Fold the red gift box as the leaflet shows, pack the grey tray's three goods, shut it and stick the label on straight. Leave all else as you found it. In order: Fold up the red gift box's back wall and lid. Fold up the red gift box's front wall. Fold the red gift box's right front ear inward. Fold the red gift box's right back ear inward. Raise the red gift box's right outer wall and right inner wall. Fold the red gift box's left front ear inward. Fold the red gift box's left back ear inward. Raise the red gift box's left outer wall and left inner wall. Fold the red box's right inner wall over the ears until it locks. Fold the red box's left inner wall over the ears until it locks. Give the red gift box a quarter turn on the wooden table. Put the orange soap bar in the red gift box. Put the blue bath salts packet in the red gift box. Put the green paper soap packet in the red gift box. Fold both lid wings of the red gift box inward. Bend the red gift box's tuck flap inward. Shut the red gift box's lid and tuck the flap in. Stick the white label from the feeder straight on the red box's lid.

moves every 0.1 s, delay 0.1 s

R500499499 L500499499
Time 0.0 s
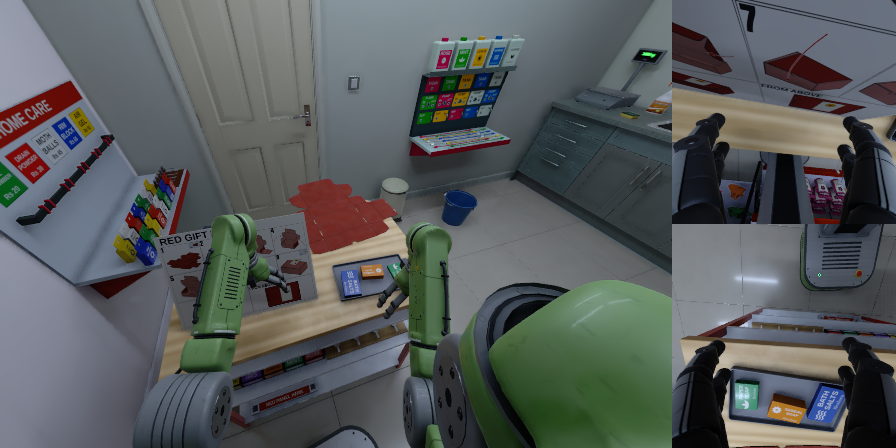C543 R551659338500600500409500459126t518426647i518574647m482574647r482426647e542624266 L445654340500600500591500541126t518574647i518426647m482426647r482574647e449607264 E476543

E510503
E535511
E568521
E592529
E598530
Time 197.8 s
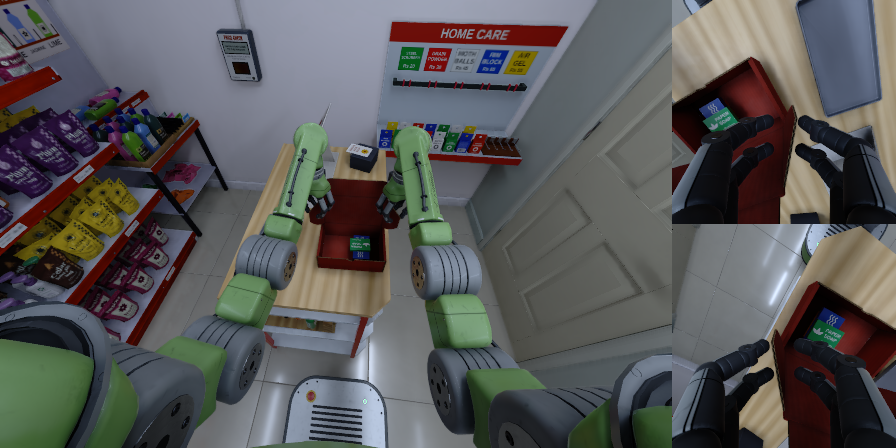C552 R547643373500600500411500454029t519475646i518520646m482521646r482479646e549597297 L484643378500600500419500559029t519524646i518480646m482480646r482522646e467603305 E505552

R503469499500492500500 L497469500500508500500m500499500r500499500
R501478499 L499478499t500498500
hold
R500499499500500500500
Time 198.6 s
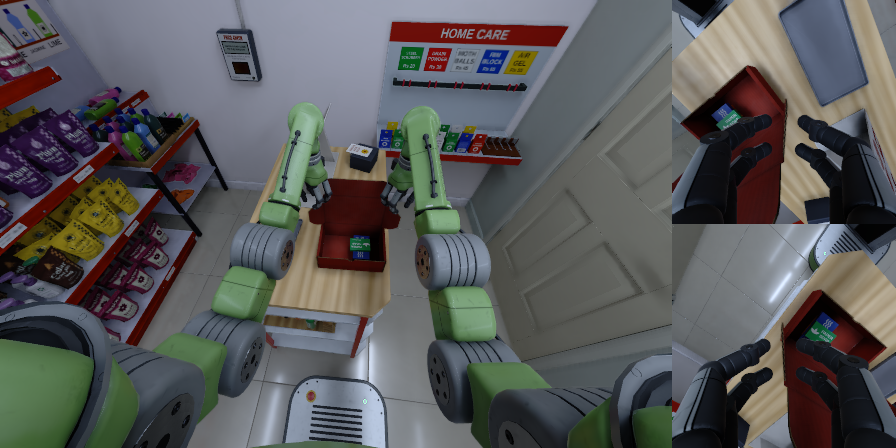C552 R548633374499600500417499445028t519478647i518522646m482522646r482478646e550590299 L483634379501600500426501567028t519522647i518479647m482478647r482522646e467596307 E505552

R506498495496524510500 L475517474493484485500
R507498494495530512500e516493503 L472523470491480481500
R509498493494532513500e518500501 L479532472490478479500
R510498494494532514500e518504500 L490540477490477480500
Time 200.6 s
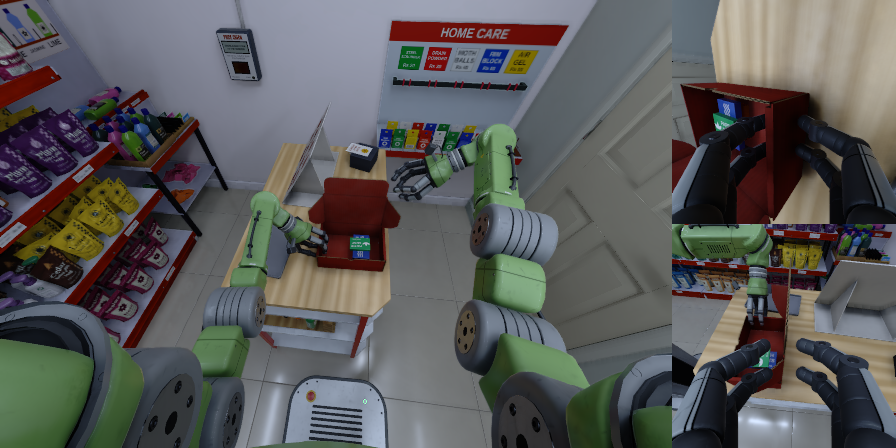C552 R547623383420560505503496600028t519478647i518522646m482522646r482478646e574582306 L485677361557582496418557506029t519522647i518478647m482478647r482522646e451619286 E505552

R458499502
R455499502
R461499501
R471499500
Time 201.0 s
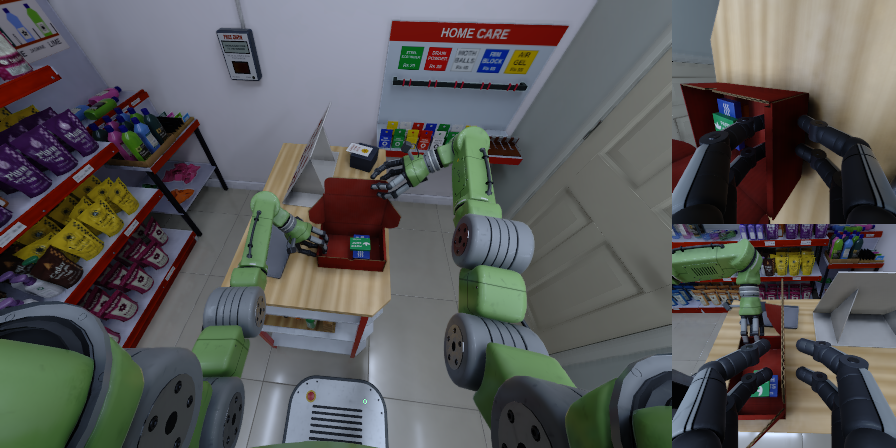C552 R530623384418558506507500600028t519478647i518522646m482522646r482478646e566585304 L485677361557582496418557506029t519522647i518478647m482478647r482522646e452619286 E504552

R484499500
R495499499
hold
hold
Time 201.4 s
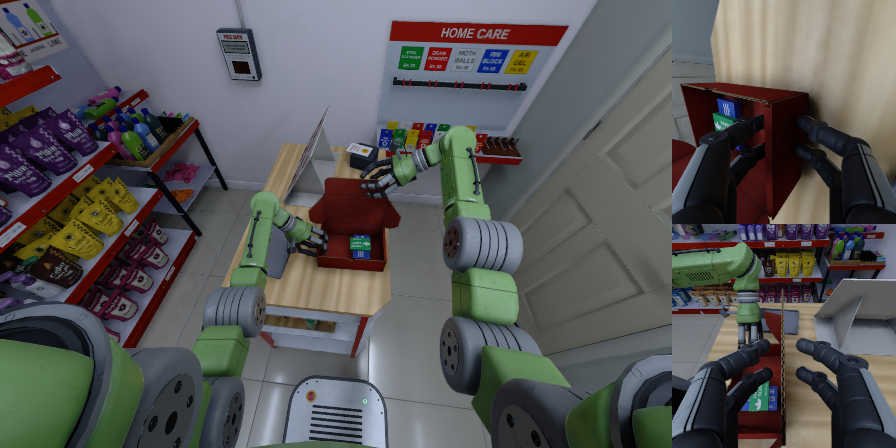C552 R525623385418557506508500600028t519478647i518522646m482522646r482478646e563586304 L486677361557582496418557506029t519522647i518478647m482478647r482522646e452619286 E505552

hold
Rt500503500i500498500m500499501r500501501 Lt500497500i500503500m500503500r500498500
Rt500506500i500495500m500496501r500504501 Lt500495500i500505500m500505500r500496500
Lt500495500i500505500m500505500
Rt500506500i500495500m500495500r500506500 Lt500495500i500505500m500505500r500496500
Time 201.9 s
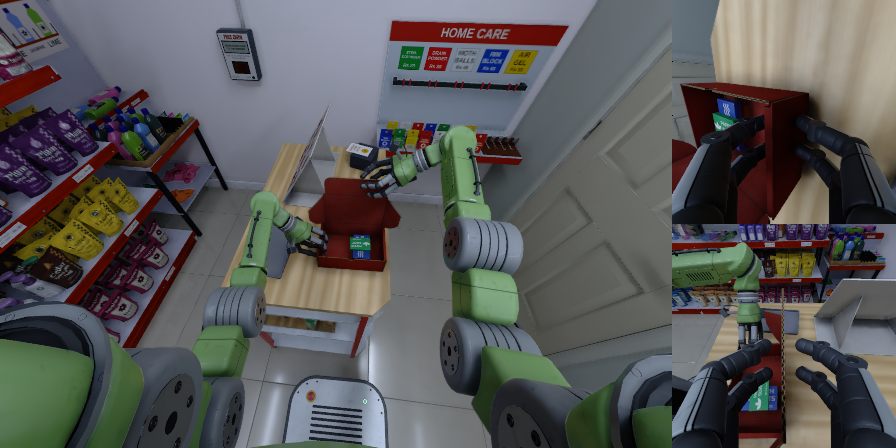C552 R525623384418557506508500600023t519481647i518520646m482521647r482479647e563586304 L485677361557582496418557506024t519520647i518480647m482480647r482520646e452619286 E505552

Rt500505500i500495500m500494500r500506500 Lt500495500i500505500m500505500r500496500
Rt500505500i500495500m500494500r500506500 Lt500495500i500505500m500505500r500496500
Rt500505500i500495500m500494500r500506500 Lt500500499i500505500m500505500r500496500
Rt500505500i500495500m500494500r500506500 Lt500501500i500501500m500501500r500496501
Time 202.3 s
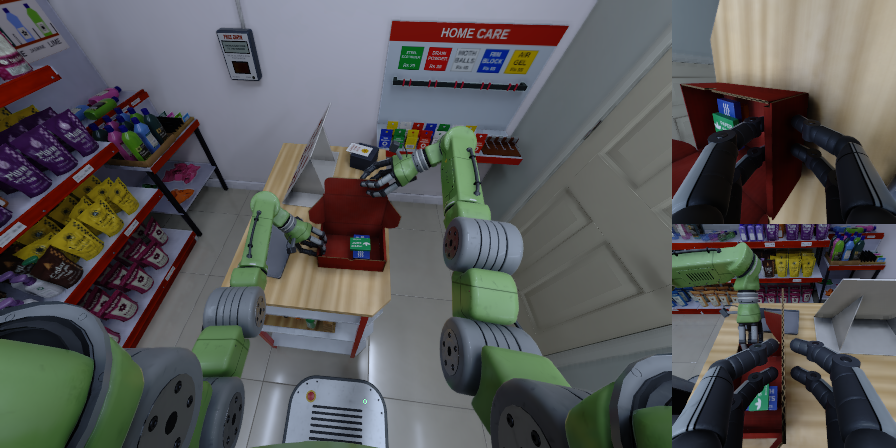C552 R525623384418557506507500600011t519488647i518514647m482514647r482486647e563586304 L485677361557582496418557506013t519515647i518486647m482486647r482516646e452619286 E505552

Rt500505500i500495500m500494500r500506500 Lt500497499i500503499m500502499r500499500
Rt500505500i500495500m500494500r500506500 Lt500487496i500516493m500516493r500485494
Rt500501500i500495500m500495500r500505500 Lt500478490i500530484m500529484r500472484
Rt500506497i500492497m500491496r500509496 Lt500473485i500537476m500537477r500464477
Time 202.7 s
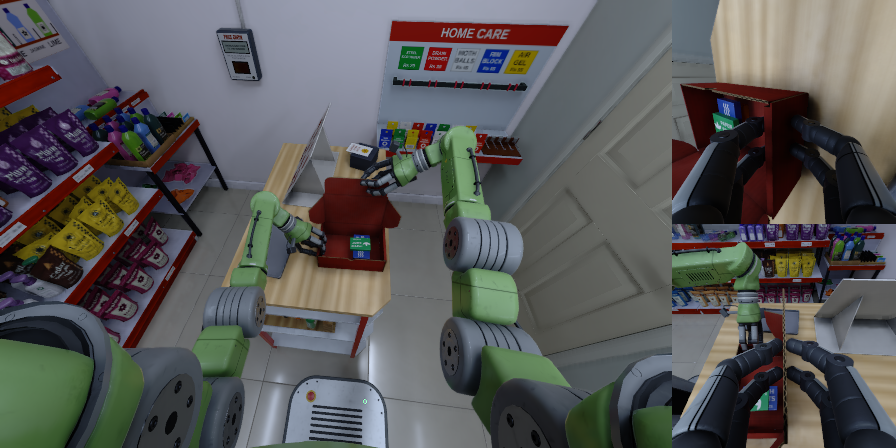C552 R525623385418557506507500600001t519493647i518509647m482509648r482492647e563586304 L485677361557582496418557506010t519514647i518487647m482487647r482514647e452619286 E505552

Rt500516491i500478488m500477487r500523487
Rt500525484i500467477m500466476r500534476 Lt500476487m500536477
Rt500526484i500465475m500464474r500536474
Ri500466476r500535475
